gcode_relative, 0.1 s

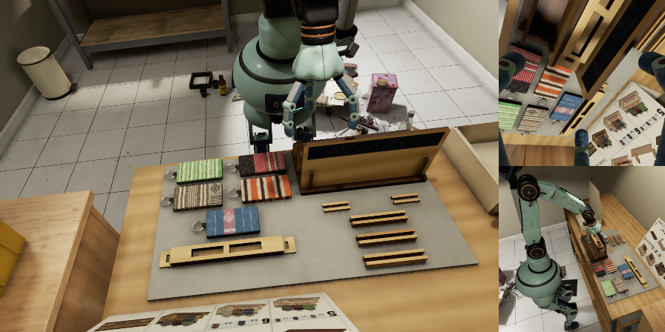R 395 0 202, 27 1 -96, 96 0 27, 123, tips 0 -69 146, 60 35 147, -60 34 146. Base. Camera 845 -143 612, -65 -1 -76, 9 99 -8

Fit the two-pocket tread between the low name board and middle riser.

G91 G1 X13.2 Y-21.7 Z-3.1 A-1.1 B-0.7 C0.2 S123.3
